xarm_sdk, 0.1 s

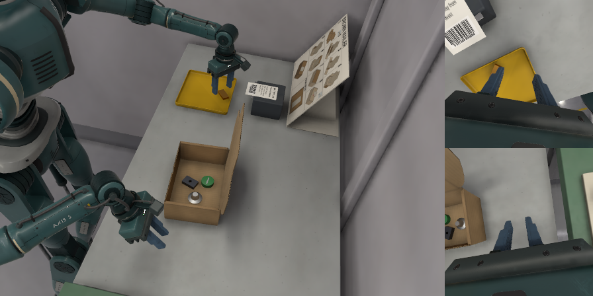R 430 -281 127, 53 0 -85, -2 -100 -1, 26. L 524 367 104, 1 -1 -100, -70 -71 0, 57. Base. Camera 552 -803 1016, 0 69 -72, 99 9 8
right.set_servo_cartesian([430.1, -280.8, 127.3, -179.6, -32.2, -1.2])
right.set_gripper_position(201)
left.set_servo_cartesian([524.5, 367.4, 104.3, 180.0, -0.6, -44.5])
left.set_gripper_position(441)
base.move(0.0, 0.0, 0.0)

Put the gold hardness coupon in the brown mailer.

right.set_servo_cartesian([430.3, -280.4, 127.9, -179.5, -32.1, -1.4])
left.set_servo_cartesian([524.4, 419.4, 99.3, 180.7, -0.5, -52.0])
left.set_gripper_position(418)
base.move(0.1, 0.0, 0.0)
